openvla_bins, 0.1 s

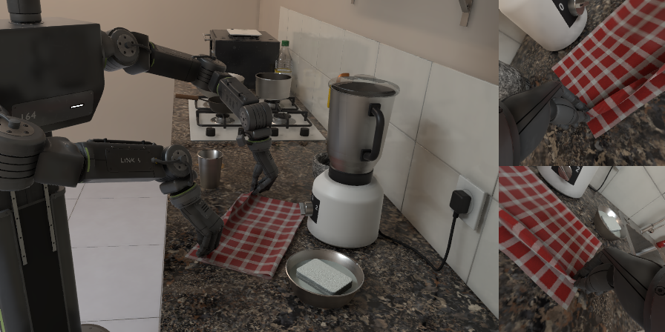R -96 174 954, -18 88 43, 93 29 -21, 0, tips 12 37 105, 19 44 106, 3 40 106, -11 38 102, -23 40 91. L 14 64 1219, -46 77 44, -84 -54 8, 0, tips 12 -37 105, 19 -45 106, 4 -42 106, -11 -39 102, -24 -40 91. Camera 569, 5 -92 -40

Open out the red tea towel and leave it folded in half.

128 128 128 128 128 128 1 128 128 128 128 128 128 128 128 128 128 128 128 128 128 128 128 128 128 128 128 128 0 128 128 128 128 128 128 128 128 128 128 128 128 128 128 128
